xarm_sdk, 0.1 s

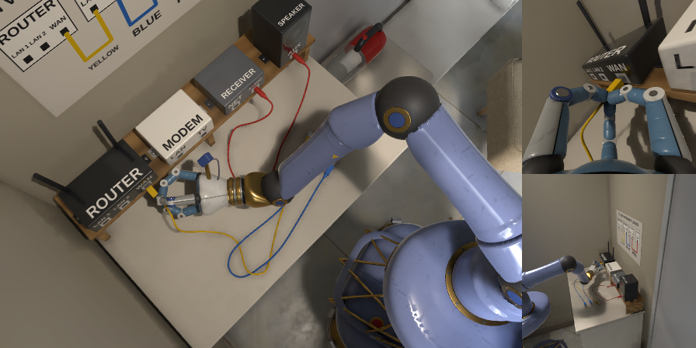R 708 182 103, 83 56 -5, 22 -39 -89, 1, tips 0 -9 133, 5 3 129, -8 6 133. Camera 408 256 996, 15 -24 -96, -86 -51 -1
arm.set_servo_cartesian([708.3, 182.4, 102.6, -92.9, -26.5, -54.4])
arm.set_gripper_position(6)
arm.move_thumb(0.0, -9.3, 132.7)
arm.move_index(5.2, 3.0, 129.4)
arm.move_middle(-8.1, 6.1, 132.8)

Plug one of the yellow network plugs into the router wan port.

arm.set_servo_cartesian([711.7, 180.9, 102.6, -92.9, -26.5, -54.7])
arm.set_gripper_position(0)
arm.move_thumb(0.0, -0.4, 126.7)
arm.move_index(-1.8, -1.0, 124.5)
arm.move_middle(2.9, -1.9, 123.8)
